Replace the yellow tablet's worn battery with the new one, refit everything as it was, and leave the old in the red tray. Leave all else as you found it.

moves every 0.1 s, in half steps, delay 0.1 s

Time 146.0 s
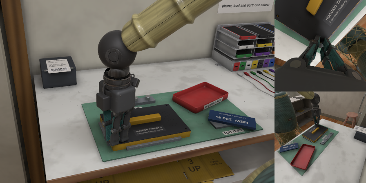C528 R495617405500600500570500429013e592491391

R500500500499390502500e542554577
R498498499499390502500e542560577
R498498499497390501500
R498498499499390502500e532562565
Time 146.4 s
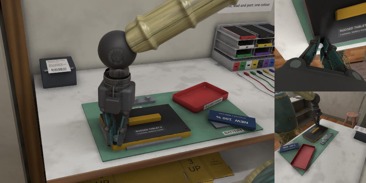C528 R495617405500600500600500503013e600503406

R499498497500392500500
R499498497500392500500e524562554
R499498497499390502500
R498498499497390501500e519560546
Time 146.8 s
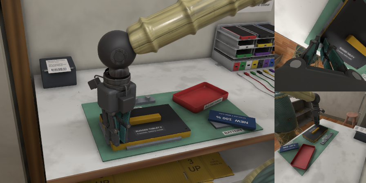C528 R495617405500600501564499577013e606516418

R498498499498392499500e515560545
R498498499499392502500
R499500497499392502500e512554533
R499498497500392500500
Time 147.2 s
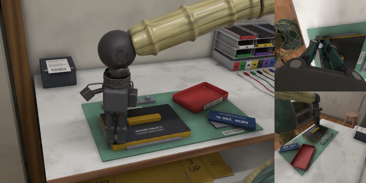C528 R495617406500600500486500599013e608528426

R498498499498394499500e505550529
R498498499498396499500e505552529
R499498497499396502500
R499498497499396502500e504544520
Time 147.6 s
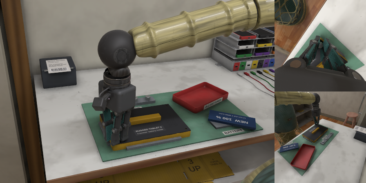C528 R495617406500600500419500558013e610538432

R499498497500396500500e501548521
R498498499500396500500
R499500497500396500500e499540516
R499500497500396500500
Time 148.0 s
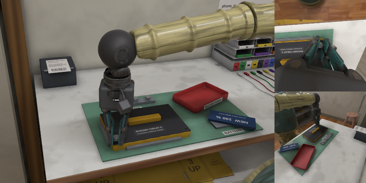C528 R495616405500600500402500482013e610548436

R500502500498396499500e499540515
R498500499500398500500e498542514
R498500499500398500500
R498500499500398500500e499532510
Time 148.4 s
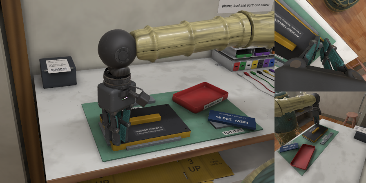C528 R495617406500600500444500417013e609555439

R498496499499432502500
R498494499499474502500
R498490499
R500492500
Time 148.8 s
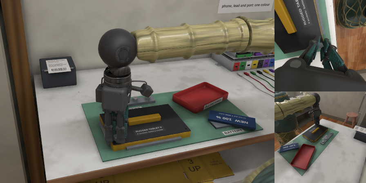C528 R494616405500600500482500402013e610558439

R500496500
hold
hold
hold
R501486504500516500500
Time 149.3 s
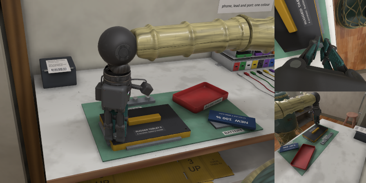C528 R494615405500600500481500402013e610558439

R500472513500534500500e506480494
R502468534500538500500e510482495
R502474559500538500500e516488497
R501484580500538500500e515496499
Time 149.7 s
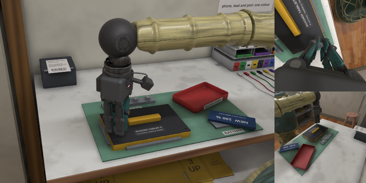C528 R495609411500600500459500409013e612554438

R502494591501538498500e517498499
R503500595501538498500e513500500
R502500597502538501500e510502501
R500500597502538501500e508502501
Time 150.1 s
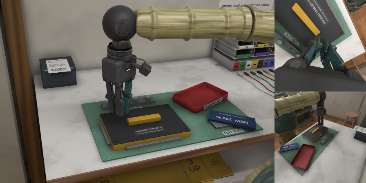C528 R495608431500600499434499425013e615554438

R501500595502538501500e502502501
R501504587502538501500e497504501
R502508578503538499500e496504501
R501516561503536499500e497506501
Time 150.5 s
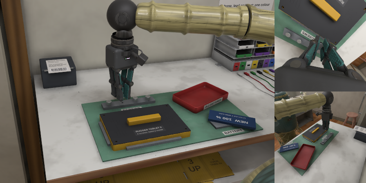C528 R496609452500600499415499447013e615555439

R499522542502534501500e497504501
R500522521502526501500e499506502
R499518508502514501500
R499510502500506500500
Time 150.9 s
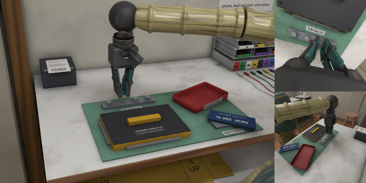C528 R496613460500600500405500468013e614557439

hold
hold
hold
hold
R501512503
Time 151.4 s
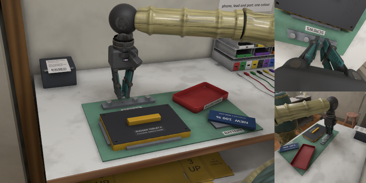C528 R496614460500600500405500469013e614557439

R503526505
R503528503
R502520501
R500514500
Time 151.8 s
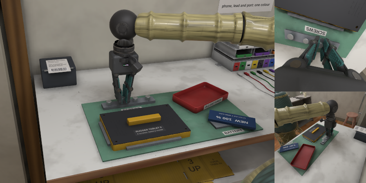C528 R497619461500600500405500469013e615559440

R500512500
hold
hold
R499504497500500500510
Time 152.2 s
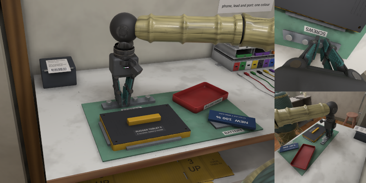C528 R497620461500600500405500469013e615559440

R499504497500500500509e499508502
hold
R500500500
hold
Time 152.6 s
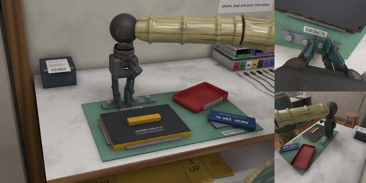C528 R497621461500600500405500469022e615560440

hold
R500484500500502500500
R501466496500506500523
R511452478500518500500e515474492
R522452457500530500500e528470490
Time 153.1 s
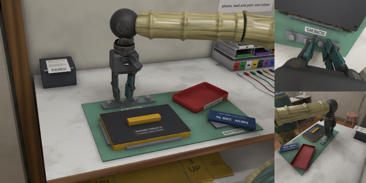C528 R498615459500600500403500476045e616556439

R536468434500536500500e542468488
R546484418500538500500e550472487
R546496416498540499500e548478488
R544500424498538499500e542480488
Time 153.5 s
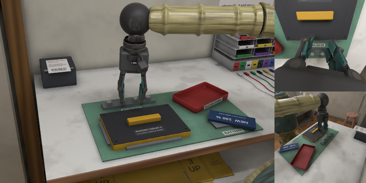C528 R507610442499600501400499505045e626550436

R536502436498536499500e533478488
R527502448498534499500e524484491
R518504464499526497500e515490494
R511506480498524499500e508494496
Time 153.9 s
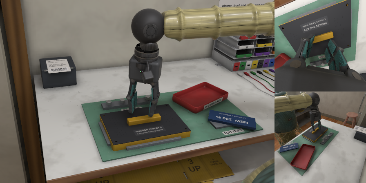C528 R513611431500600501404500529045e632546434

R505504491498552499500e504486493
R501502496498586499500e499474489
R499500497498600499500
R500498500500598500500e497464484
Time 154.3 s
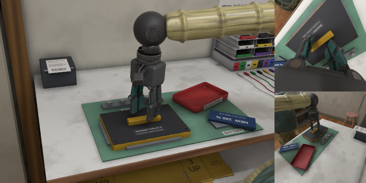C528 R513612429500600500435500576045e633541432

R500498500501572498500
R500500500500540500500
R500500500500518500500
hold
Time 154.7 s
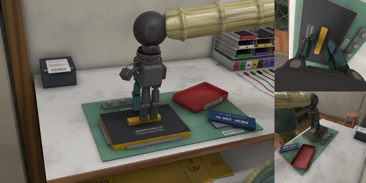C528 R514611430500600500467500594045e632537430

hold
hold
hold
R498508499500500500489e498510506
R498518499
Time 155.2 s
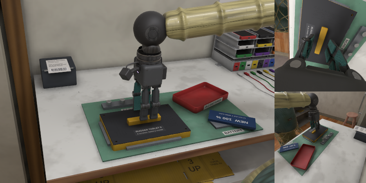C528 R514612429500600500467500594041e632537430

R500524500
R500520500
R498514499
R498510499
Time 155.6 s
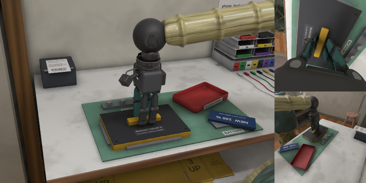C528 R513616430500600500467500594034e632539431

R501506498
hold
R500500500
R500500500500500500478
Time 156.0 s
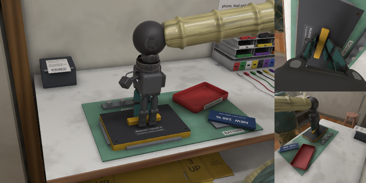C528 R513617429500600500467500594034e632539431

hold
hold
hold
hold
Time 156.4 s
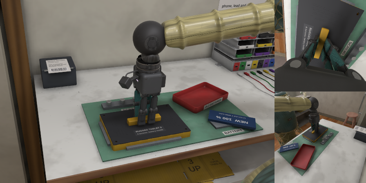C528 R514617429500600500467500594020e632539431

hold
R497484501500500500490
R496470505e501494496
R493464529e496498499
R486468556e491500501
